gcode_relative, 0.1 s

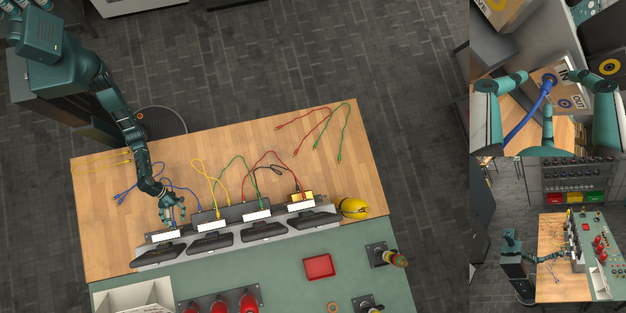R 198 -639 161, 1 -95 -32, -87 -17 47, 76, tips 0 -46 152, 40 23 153, -40 23 152. Base. Camera 518 -568 1482, 3 14 -99, 98 -22 0

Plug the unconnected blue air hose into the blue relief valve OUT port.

G91 G1 X0.2 Y3.2 Z1.8 A0.0 B0.0 C0.0 S76.0
